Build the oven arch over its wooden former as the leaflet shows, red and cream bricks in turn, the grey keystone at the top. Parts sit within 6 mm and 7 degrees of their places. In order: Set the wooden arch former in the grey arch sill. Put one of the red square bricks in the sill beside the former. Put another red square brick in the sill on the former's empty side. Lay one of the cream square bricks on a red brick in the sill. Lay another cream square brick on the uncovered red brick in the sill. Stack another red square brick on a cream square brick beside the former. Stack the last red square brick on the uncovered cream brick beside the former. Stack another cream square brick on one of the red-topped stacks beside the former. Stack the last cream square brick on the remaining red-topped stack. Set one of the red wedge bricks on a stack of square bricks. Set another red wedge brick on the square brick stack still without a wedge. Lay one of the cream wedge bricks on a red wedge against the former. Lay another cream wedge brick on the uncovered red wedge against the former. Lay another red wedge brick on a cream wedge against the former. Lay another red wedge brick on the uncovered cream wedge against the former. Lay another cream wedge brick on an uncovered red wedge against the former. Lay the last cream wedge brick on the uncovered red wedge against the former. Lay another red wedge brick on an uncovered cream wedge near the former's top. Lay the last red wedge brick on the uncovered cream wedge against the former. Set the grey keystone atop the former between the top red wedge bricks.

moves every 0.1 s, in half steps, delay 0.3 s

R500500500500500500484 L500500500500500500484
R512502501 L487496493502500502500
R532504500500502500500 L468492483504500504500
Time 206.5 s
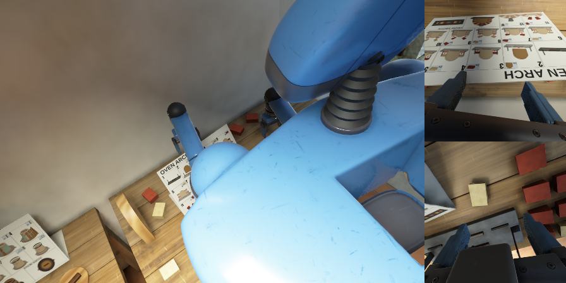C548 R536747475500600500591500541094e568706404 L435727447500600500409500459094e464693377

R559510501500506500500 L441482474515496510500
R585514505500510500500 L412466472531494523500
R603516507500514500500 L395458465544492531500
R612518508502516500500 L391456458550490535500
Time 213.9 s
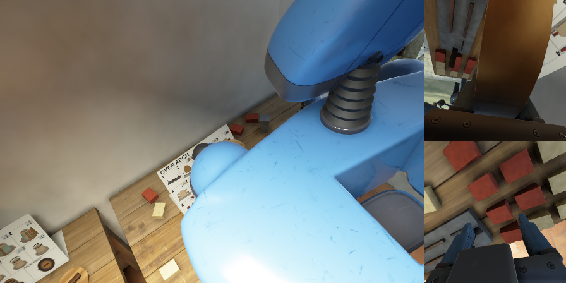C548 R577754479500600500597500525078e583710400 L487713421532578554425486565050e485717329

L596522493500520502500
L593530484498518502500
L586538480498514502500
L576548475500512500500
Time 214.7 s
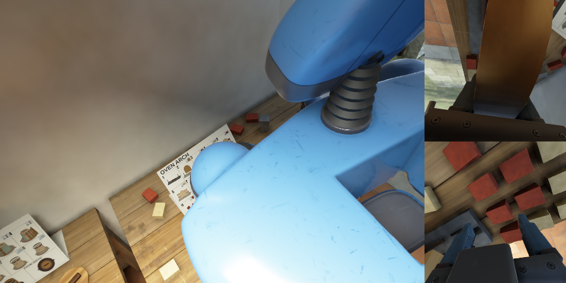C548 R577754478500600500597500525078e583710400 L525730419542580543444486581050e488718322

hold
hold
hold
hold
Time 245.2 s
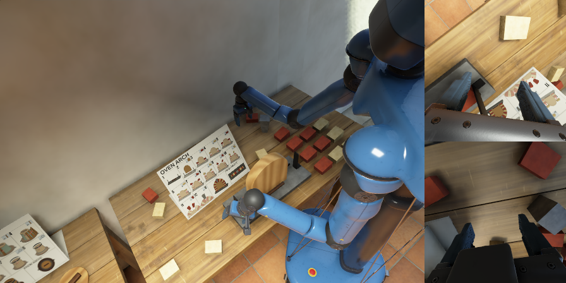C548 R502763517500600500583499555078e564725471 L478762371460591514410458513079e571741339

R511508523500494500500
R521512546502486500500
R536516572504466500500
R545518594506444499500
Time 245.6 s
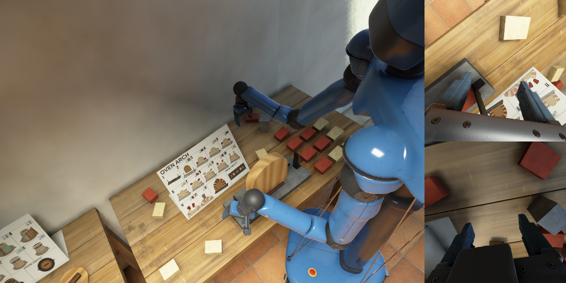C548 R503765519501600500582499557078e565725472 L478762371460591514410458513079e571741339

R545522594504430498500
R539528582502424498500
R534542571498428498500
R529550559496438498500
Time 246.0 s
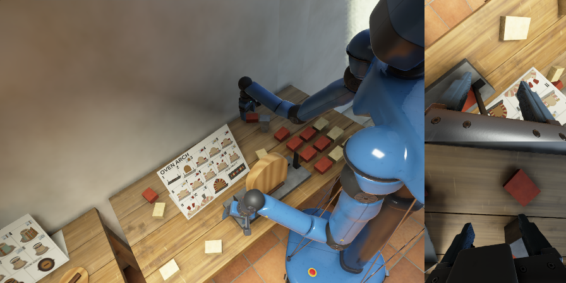C548 R511769537501600503555497583078e567723480 L478762371460591514410458513079e571741339

R521546542496456500500
R513536525498476500500
R505520511500490500500
hold
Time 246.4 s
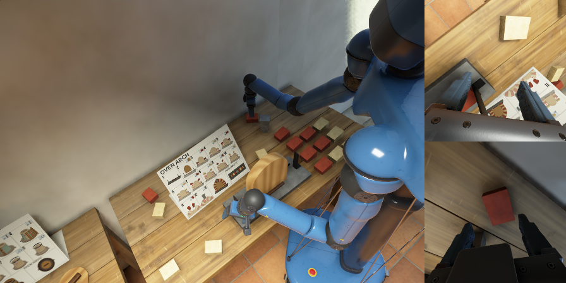C548 R518779551500600500512500599078e568718488 L478762371460591514410458513079e571741339

hold
hold
hold
hold
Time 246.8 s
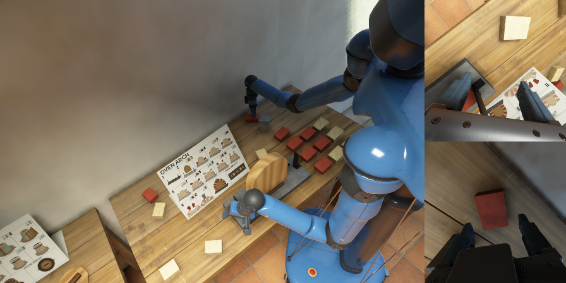C548 R518781552500600500508500600078e568717490 L478762371460591514410458513079e571741339

R498500498
hold
hold
hold
R502514500
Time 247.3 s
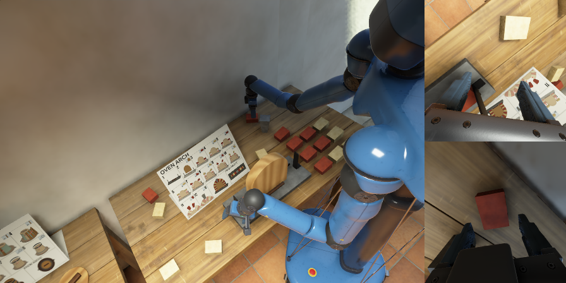C548 R518782552500600500508500600078e568717489 L478762371460591514410458513079e571741339

R502530498
R502542498
R500544498500500502500
R500536498
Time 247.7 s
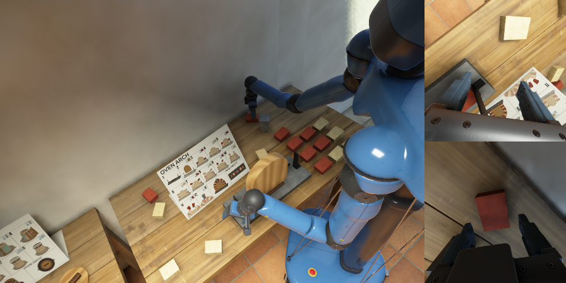C548 R518785552501600500508500600078e568717489 L478762371460591514410458513079e571741339

R500526500500500500465
R500516500
hold
R500502500
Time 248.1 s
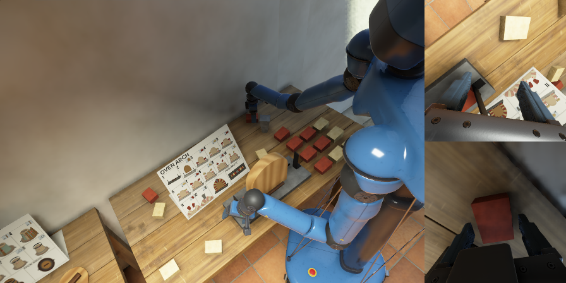C548 R518793551500600500508500600078e567716491 L478762371460591514410458513079e571741339

hold
hold
hold
hold
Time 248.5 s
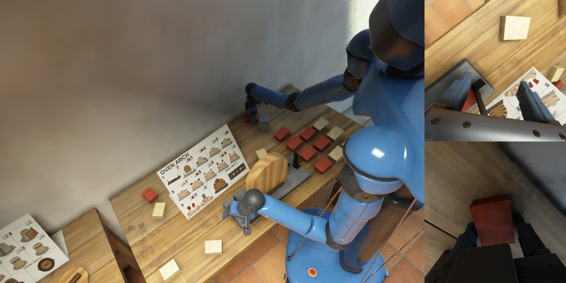C548 R518794551500600500508500600055e566715491 L478762371460591514410458513079e571741339

hold
R500474500
R500452498
R494448485500498502500
R486452465
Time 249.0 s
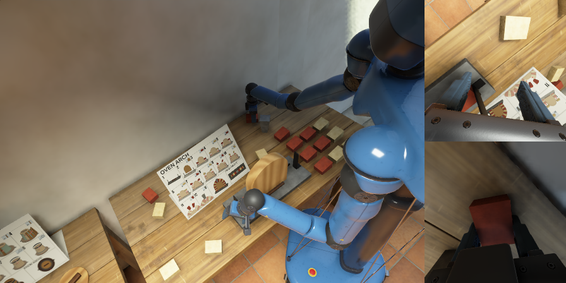C548 R518792551500600500508500600055e567716490 L478762371460591514410458513079e571741339

R476456432502494504500
R467462401505490508500
R472468378505488508500
R484472371503486506500
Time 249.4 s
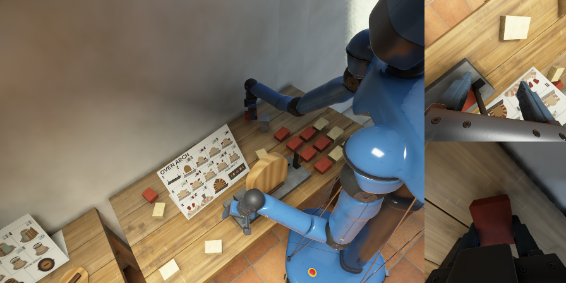C548 R515782544498600501506499600055e569722483 L478762371460591514410458513079e571741339

R508484370502482504500
R530494374502480502500
R557504381500480500500
R578512391498482496500
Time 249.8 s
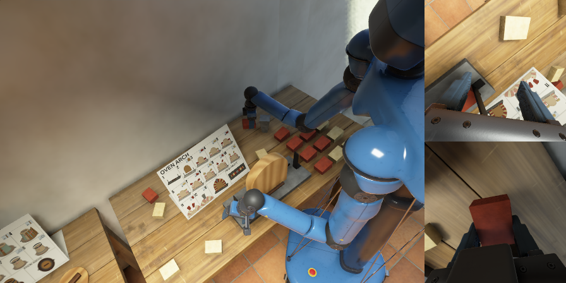C548 R512776516493600504494496600055e577733464 L478762371460591514410459513079e571741339

R589514397497484494500
R592510401495486492500
R584506404495488492500
R570502410495492492500
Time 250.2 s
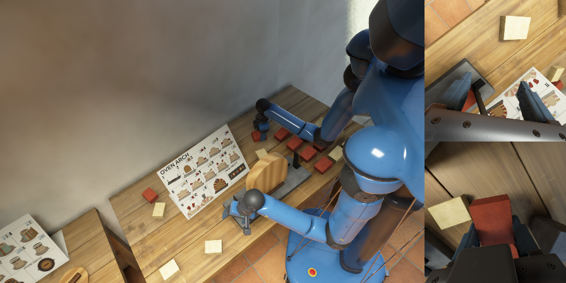C548 R528778492495600503481496598055e596740448 L478762371460591514410458513079e571741339

R547498430497496494500
R525498453498498496500
R509498477
hold
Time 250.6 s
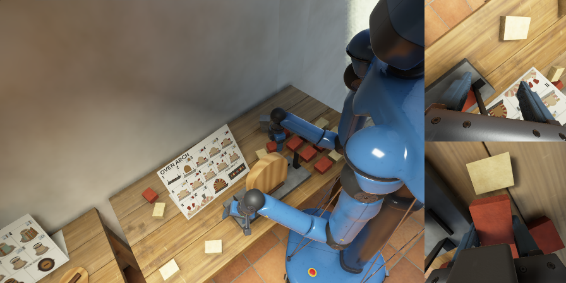C548 R544778473499600501474499597055e613741438 L478762371460591514410458513079e571741339

hold
hold
hold
R502490498e502492500 L500490500e500492500
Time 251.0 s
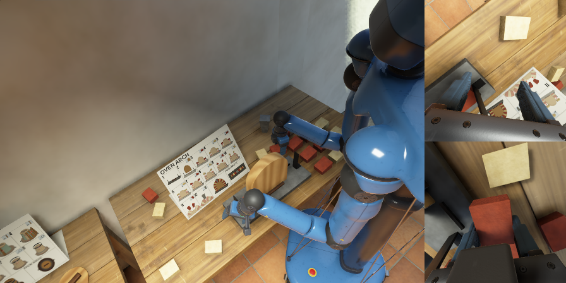C548 R545778470500600500474500597055e614741437 L478762371460591514410458513079e571741339

R500476498e502476500 L500476500e500476500
R500460500e500462500 L500462500e500462500
R500450500e498458500 L502452500e498458500
R500448500e498460500 L502448500e496458500
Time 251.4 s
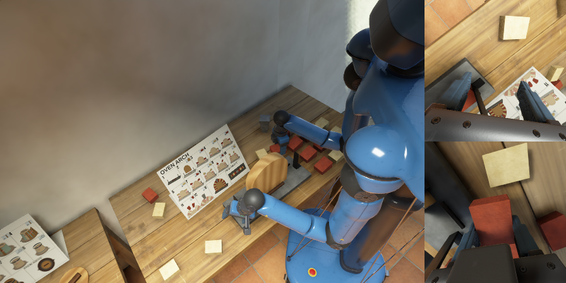C548 R545776470500600500474500597055e614738437 L478759371460591514410458513079e571739339

R500450500e498460500 L500452498e496460500
R500456500e500460500 L500460498e500460500
R500460500e502460500 L500462500e502460500
R502460500e502460500 L500460500e500460500
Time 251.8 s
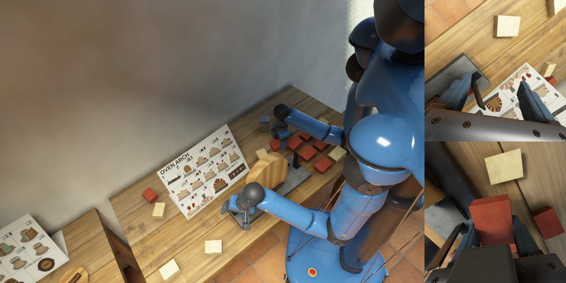C548 R545765470500600500474500597055e614729438 L478748371460591514410458513079e570730340

R502458500e502460500 L500460500e500460500
R500462500e502460500 L502464500e504460500
R500474500e504462498 L502476500e506464497
hold
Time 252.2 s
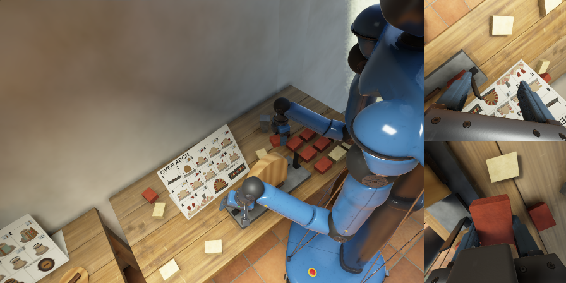C548 R545756470500600500474500597055e614720437 L478740371460591514410458513079e570721340

hold
hold
hold
hold
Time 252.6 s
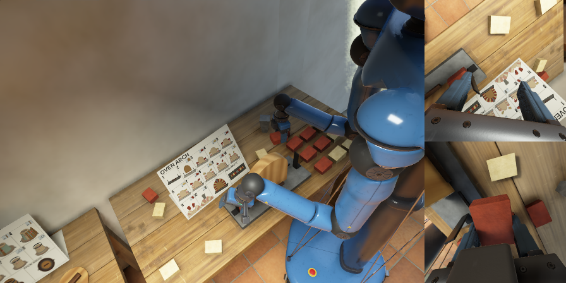C548 R545754470500600500474500597055e614716437 L478737371460591514410459513079e571716339

R506494479500496504500
R515490456501492508500
R525484435501474510500
R531482420501458510500
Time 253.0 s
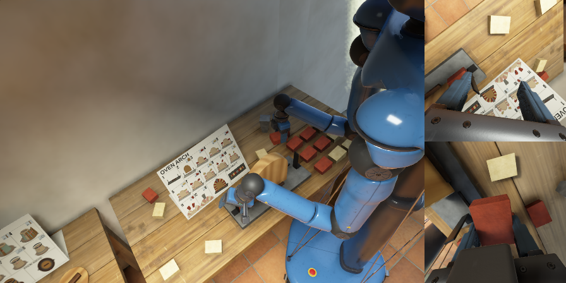C548 R545753469499600500473500596055e616715437 L478737371460591514410459513079e571716339

R533488414500462500500
R529494418499472490500
R517500438499482490500
R510504461499490494500
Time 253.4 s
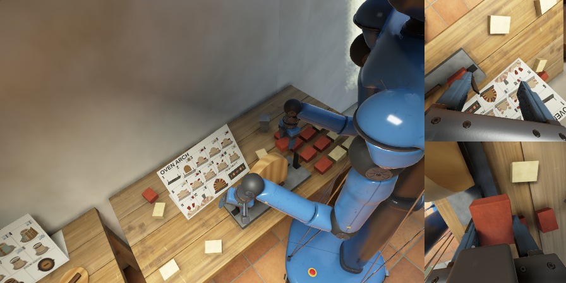C548 R552750453495600501451497587055e630713436 L478737371460591514410458513079e571716339

R504502479
hold
hold
hold
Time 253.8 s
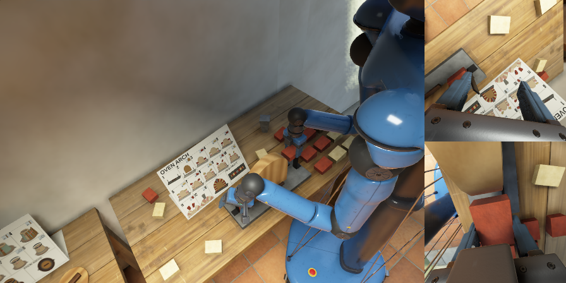C548 R554751443500600500443499582055e632712441 L478737371460591514410458513079e571716339

R500504496500500498500
R497512492
R497516494
R500516498
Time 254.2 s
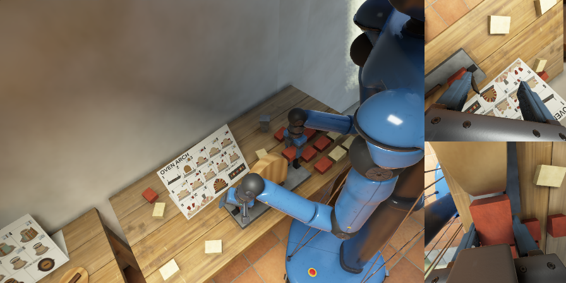C548 R554752442500600500444500583055e632712441 L478737371460591514410458513079e571716339

R502516500
R502520500
R500532500
R500542500
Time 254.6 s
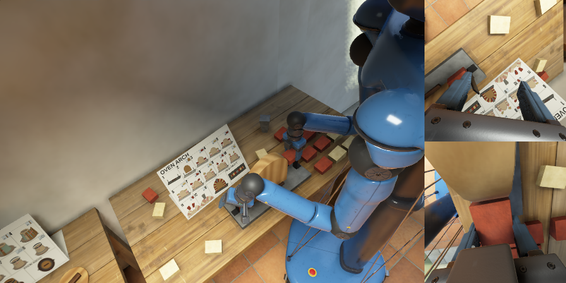C548 R554756442501600500443500582055e632712441 L478737371460591514410458513079e571716339

R500554500
R500562500
R502564500
R502562500
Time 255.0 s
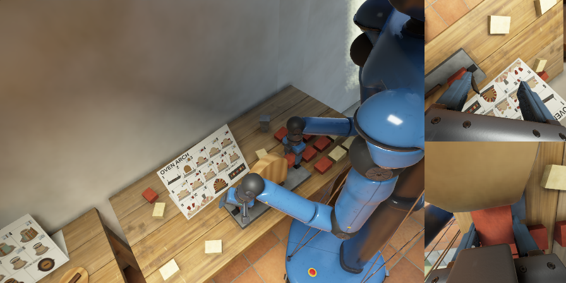C548 R554765442501600500444500583055e633712441 L478737371460591514410458513079e571716339

R502558500
R500554500
R500540500
R500524502
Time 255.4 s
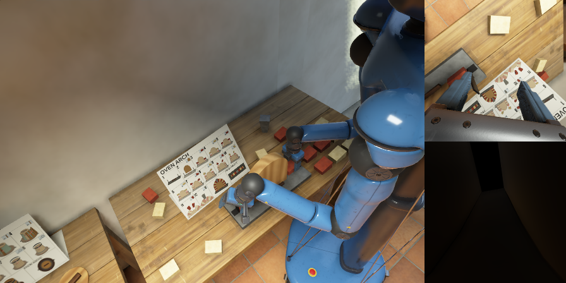C548 R554780442501600500444500583055e633712441 L478737371460591514410458513079e571716339

R498512502
R498506502500500500523
hold
hold
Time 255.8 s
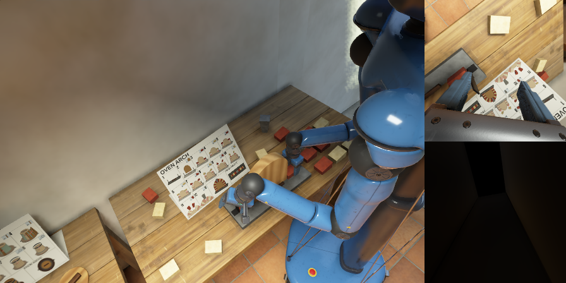C548 R554787442500600500444500583055e632712441 L478737371460591514410458513079e571716339

hold
hold
R500500500
hold
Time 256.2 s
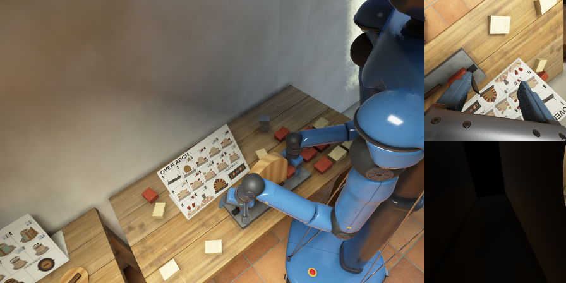C548 R554787442501600500444500583078e632712441 L478737371460591514410458513079e571716339

hold
hold
hold
R500476500
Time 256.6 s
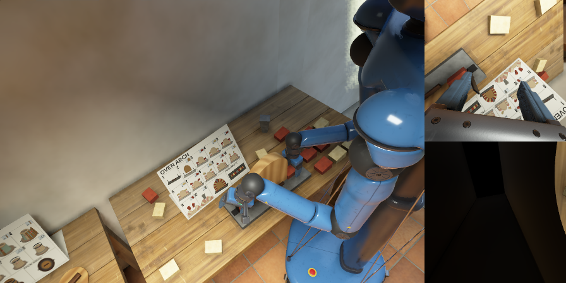C548 R554787442501600500444500583078e632712441 L478737371460591514410458513079e571716339

R500452500
R500438500
R500430500
R492420503498494500500
R481414506496486502500
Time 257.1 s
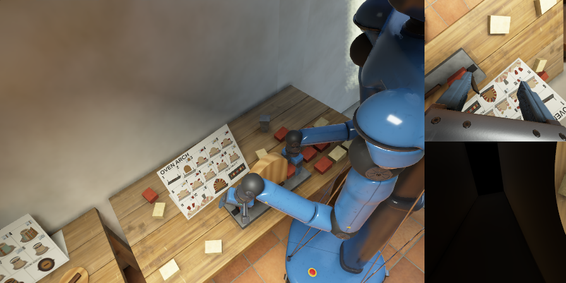C548 R554780442501600500444500583078e633712441 L478737371460591514410458513079e571716339

R458412519492466505500
R440418535491446505500
R433446548493432507500
R436480558497428508500
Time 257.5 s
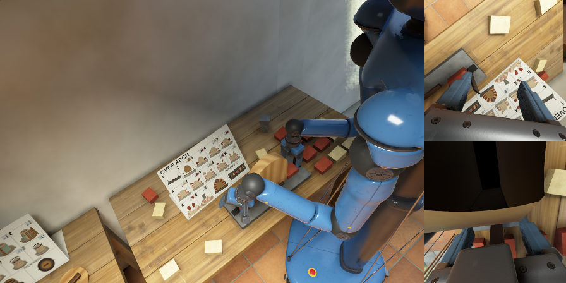C548 R551762443499600498437501577078e629713439 L478737371460591514410458513079e571716339

R441514567501426506500
R448542572504426504500
R450566574508430503500
R452584574510436501500
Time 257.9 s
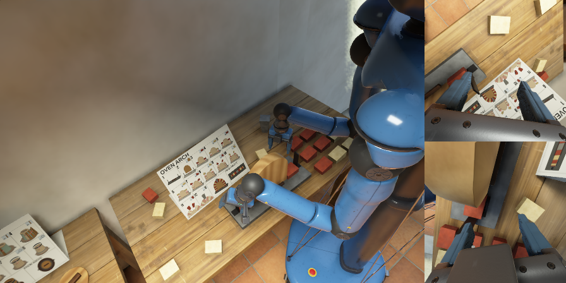C548 R537753454496600492407500536078e611716440 L478737371460591514410458513079e571716339

R459588563512448499500
R467582548510460499500
R478564533508474499500
R488542519506486499500
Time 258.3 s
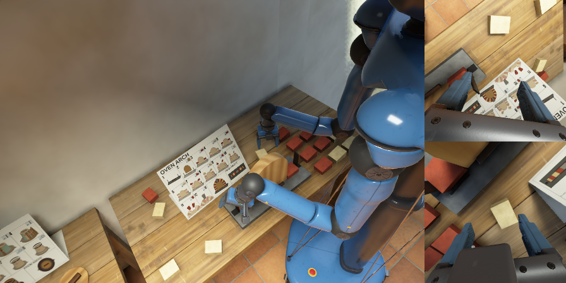C548 R526769470499600495401499486078e599716444 L478737371460591514410458513079e571716339

R495520509
hold
hold
hold
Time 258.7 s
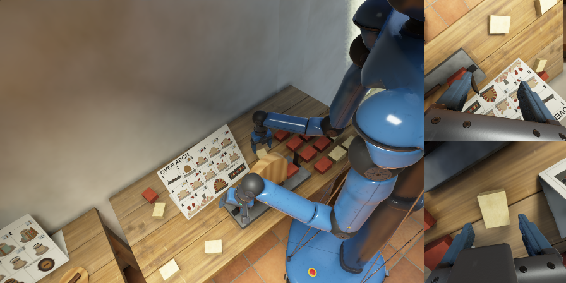C548 R521781476501600500405501469078e594715446 L478737371460591514410458513079e571716339

R500516498
R500532498
R502542500
R502544500500500502500
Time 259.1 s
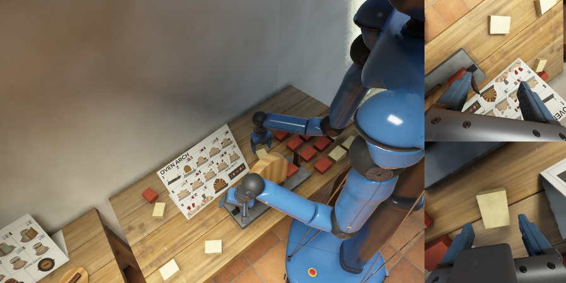C548 R521781476501600500405501469078e594715446 L478737371460591514410458513079e571716339

R502538500
R500528500500500500465
R500516500
R500506498
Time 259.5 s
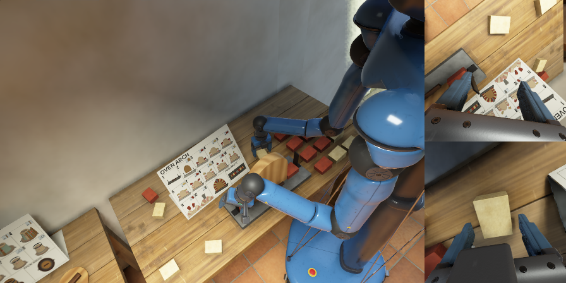C548 R521791476500600500405500469078e593715446 L478737371460591514410458513079e571716339

R500502498
hold
hold
hold
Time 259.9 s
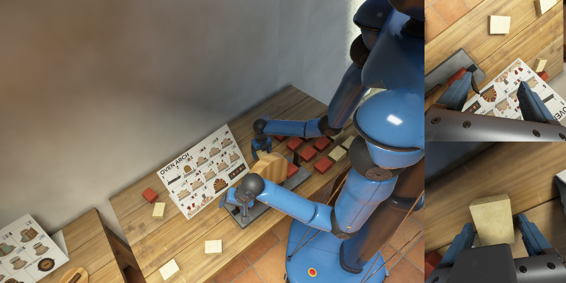C548 R521794476500600500405500469065e593715447 L478737371460591514410458513079e571716339

hold
hold
R502478500
R502452500500502500500
R508432495504508500500
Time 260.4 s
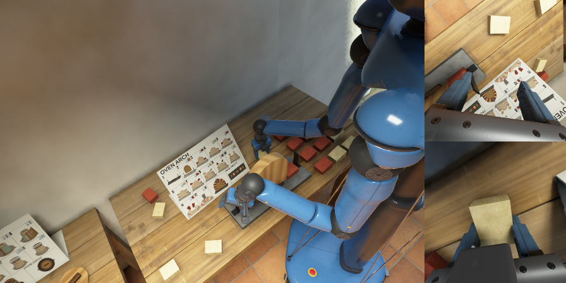C548 R521794476500600500405500469055e592715447 L478737371460591514410458513079e571716339

R517418490508516499500
R533406488512534499500
R545400489512554501500
R553410488510566503500
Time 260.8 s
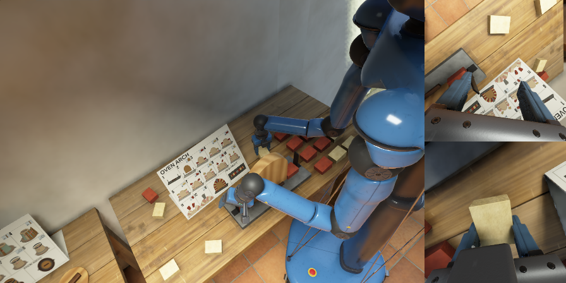C548 R523780475500600503403501476055e597716445 L478737371460591514410458513079e571716339

R556426482506570503500
R556442463500572504500
R556454447497572506500
R560464429493570507500
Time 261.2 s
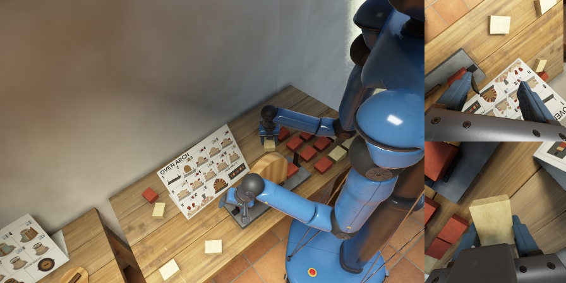C548 R534761472502599510402499521055e608716441 L478737371460591514410458513079e571716339

R561470413491564505500
R552478412490554503500
R541486419490542503500
R527494439492526503500
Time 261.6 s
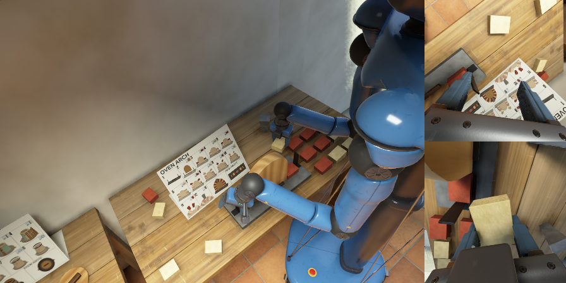C548 R547752457501600506426497567055e622715438 L478737371460591514410458513079e571716339

R515500458494514501500
R506502479496508500500
R501500494
R500498498500500500500
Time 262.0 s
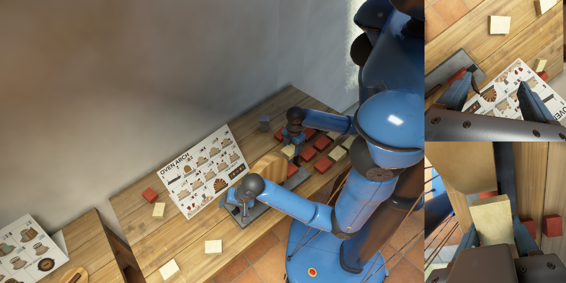C548 R554751444500600501443500582055e631713440 L478737371460591514410458513079e571716339

hold
hold
R498504498
R496512496
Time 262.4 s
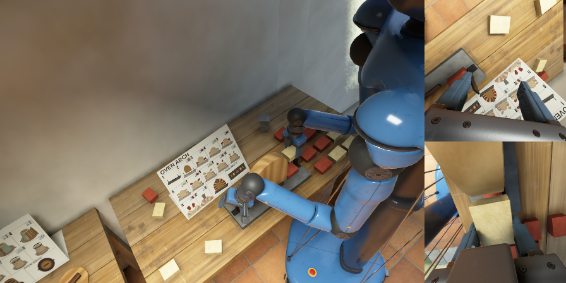C548 R554751443500600500444500583055e631712441 L478737371460591514410458513079e571716339

R496514496
R498516498
R500518500
R502520500
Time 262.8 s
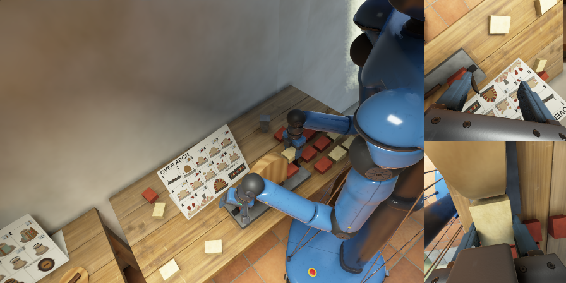C548 R554753442500600500444500583055e631712441 L478737371460591514410458513079e571716339

R500530500
R500542500
R502552500
R502560500
